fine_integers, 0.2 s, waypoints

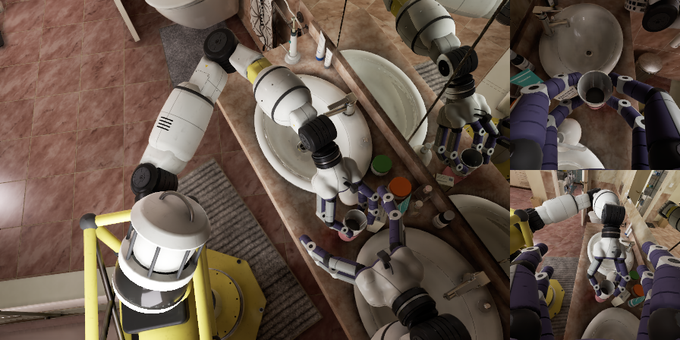R 578 54 1198, -25 87 -44, 93 34 14, 202, tips 29 -117 235, 29 116 235, -29 116 235, -29 -116 235. L 652 109 944, 26 -65 -71, -93 -36 -1, 52, tips 30 39 234, 29 -39 234, -29 -38 234, -29 39 234. Camera 367 -153 2204, 0 37 -93, 98 -18 -7
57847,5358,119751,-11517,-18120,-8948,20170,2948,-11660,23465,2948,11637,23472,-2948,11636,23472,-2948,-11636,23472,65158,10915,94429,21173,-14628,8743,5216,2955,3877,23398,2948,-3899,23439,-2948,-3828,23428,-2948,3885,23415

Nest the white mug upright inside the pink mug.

57842,5355,119753,-11516,-18119,-8949,20170,2948,-11659,23465,2948,11634,23473,-2948,11634,23473,-2948,-11634,23473,65146,11013,94228,21180,-14630,8729,3724,2948,2924,23155,2948,-2231,22985,-2948,-2197,22965,-2948,2233,22964
